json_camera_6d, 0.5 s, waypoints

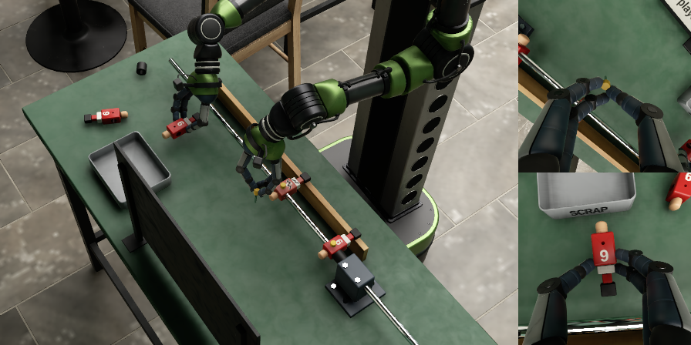R -181 -125 1880, -43 72 54, -56 -68 47, 25, tips 0 -21 145, 12 22 147, -12 20 146. L -1 31 1678, -11 81 58, -96 -24 16, 0, tips 0 11 144, 12 -10 146, -12 1 143. Base. Camera 1530, 1 -57 -82
{"right": {"position": [-0.181, -0.125, 1.880], "rotation": [-0.711, 0.101, -0.696, -0.557, -0.684, 0.470], "gripper": 0.025, "thumb": [0.000, -0.021, 0.145], "index": [0.012, 0.022, 0.147], "middle": [-0.012, 0.020, 0.146]}, "left": {"position": [-0.001, 0.031, 1.678], "rotation": [-0.272, 0.541, -0.796, -0.957, -0.242, 0.162], "gripper": 0.000, "thumb": [0.000, 0.011, 0.144], "index": [0.012, -0.010, 0.146], "middle": [-0.012, 0.001, 0.143]}, "base": [0.000, 0.000, 0.000]}

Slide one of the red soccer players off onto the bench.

{"right": {"position": [-0.168, -0.089, 1.899], "rotation": [-0.714, 0.094, -0.694, -0.558, -0.677, 0.481], "gripper": 0.027, "thumb": [0.000, -0.023, 0.145], "index": [0.012, 0.024, 0.147], "middle": [-0.012, 0.021, 0.146]}, "left": {"position": [-0.001, 0.031, 1.678], "rotation": [-0.272, 0.541, -0.796, -0.957, -0.243, 0.161], "gripper": 0.000, "thumb": [0.000, 0.005, 0.142], "index": [0.012, 0.001, 0.141], "middle": [-0.012, 0.001, 0.143]}, "base": [0.000, 0.000, 0.000]}
